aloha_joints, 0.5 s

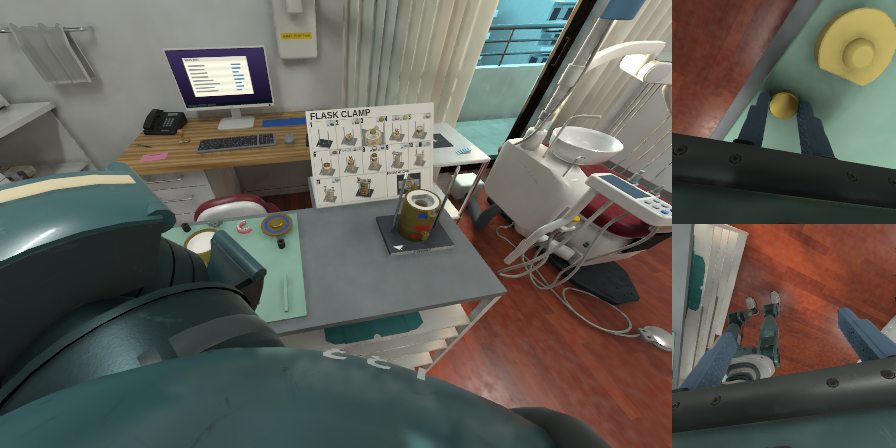R joints -14 134 42 94 -45 104 -148, 373 -303 476, 0 0 -100, 0 -100 0, 110. L joints 112 126 -117 41 -92 75 -6, -86 779 26, 0 0 -100, 97 -23 0, 31. Torso joints 490. Base. Head 42 45. Camera 90 55 540, 53 47 -71, 67 -74 0
[1.952, 2.206, -2.036, 0.710, -1.605, 1.301, -0.104, 0.28, -0.252, 2.339, 0.733, 1.636, -0.782, 1.809, -2.587, 1.00, 0.490, 0.000, 0.000, 0.000, 0.735, 0.785]

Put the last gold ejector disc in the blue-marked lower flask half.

[1.840, 2.230, -1.942, 0.803, -1.582, 1.342, -0.061, 0.25, -0.251, 2.337, 0.732, 1.636, -0.783, 1.809, -2.588, 1.00, 0.490, 0.000, 0.000, 0.000, 0.734, 0.785]
